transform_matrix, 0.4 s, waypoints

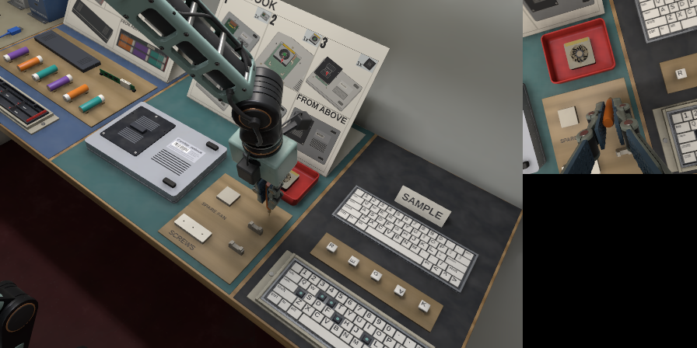R 514 -323 81, 26 0 -97, 0 -100 0, 12. Base. Camera 21 -596 739, 59 35 -73, 59 -80 9
matrix: 0.966 0.003 0.258 0.514 0.002 -1.000 0.000 -0.323 0.258 0.000 -0.966 0.081; gripper: 0.012
base: 0.000 0.000 0.000

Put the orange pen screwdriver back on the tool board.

matrix: 0.977 0.002 0.214 0.503 0.001 -1.000 0.005 -0.324 0.214 -0.005 -0.977 0.075; gripper: 0.009
